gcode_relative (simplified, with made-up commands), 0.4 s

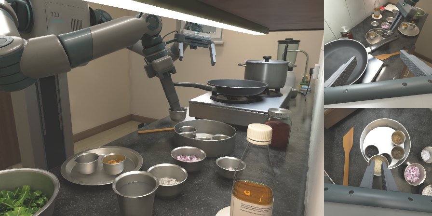R 678 -64 114, 26 24 -94, 69 -72 1, 19. L 609 249 249, 38 -70 -61, -80 -58 16, 128. Camera 992 -674 300, -50 83 -26, 86 52 0

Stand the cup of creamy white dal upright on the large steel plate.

T1 G91 G1 X-48.1 Y-86.3 Z0.5 A0.1 B0.2 C-11.4 S23.1
